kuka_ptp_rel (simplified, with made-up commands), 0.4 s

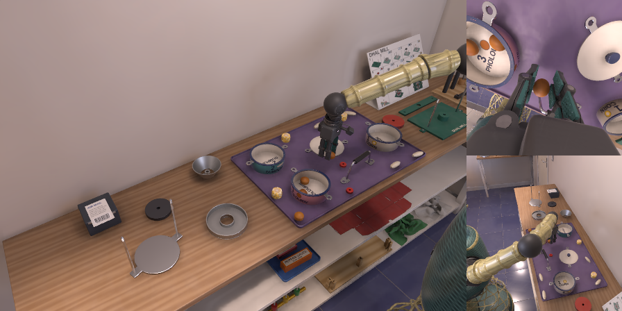R joints 138 28 46 104 -52 -69 47, 706 -105 111, 0 -1 -100, 9 -100 1, 32. Torso joints 499. Base. Camera 134 975 1087, 55 -53 -65, -71 -71 -3

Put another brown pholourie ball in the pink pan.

PTP_REL {A1 -2.91, A2 -5.06, A3 8.16, A4 1.63, A5 -0.59, A6 -0.34, A7 -14.92}
GRIP(31.4)
